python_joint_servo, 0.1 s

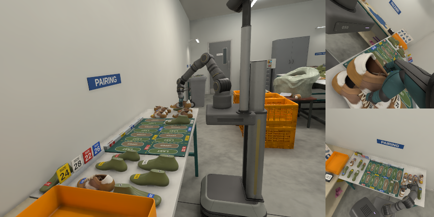R joints 60 35 30 102 15 69 -130, 386 -132 121, 0 0 -100, -1 100 0, 53, tips 13 5 104, 18 68 105, 3 73 105. Torso joints 587. Base. Camera 148 1282 464, 27 -93 -24, -96 -26 -9
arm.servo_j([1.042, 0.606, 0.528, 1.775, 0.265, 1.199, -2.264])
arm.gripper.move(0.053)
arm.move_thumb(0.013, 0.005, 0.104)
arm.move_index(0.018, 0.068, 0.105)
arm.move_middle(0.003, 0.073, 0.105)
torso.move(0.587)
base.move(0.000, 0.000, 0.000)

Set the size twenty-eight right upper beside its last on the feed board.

arm.servo_j([0.984, 0.540, 0.586, 1.917, 0.333, 1.072, -2.202])
arm.gripper.move(0.039)
arm.move_thumb(0.014, 0.018, 0.104)
arm.move_index(0.018, 0.059, 0.104)
arm.move_middle(0.003, 0.068, 0.104)
